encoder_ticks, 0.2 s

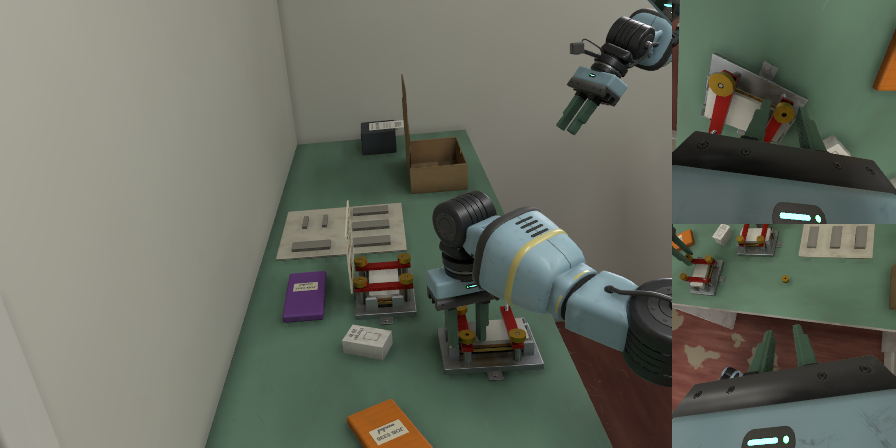R joints 151 77 -95 135 -85 66 28, 444 -250 1068, 54 36 -76, 57 -82 0, 26. L joints 106 38 -68 81 -103 101 158, 598 263 886, 0 0 -100, 88 47 0, 36. Torso joints 366. Base. Camera 490 1109 1506, 31 -85 -43, -95 -29 -11
3763,2926,970,3585,1080,2803,2361,26,3254,2476,1279,2966,873,3201,3843,36,366,0,0,2048

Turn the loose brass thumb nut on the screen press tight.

3764,2926,970,3585,1080,2804,2361,26,3254,2476,1280,2965,873,3201,3844,36,366,0,0,2048
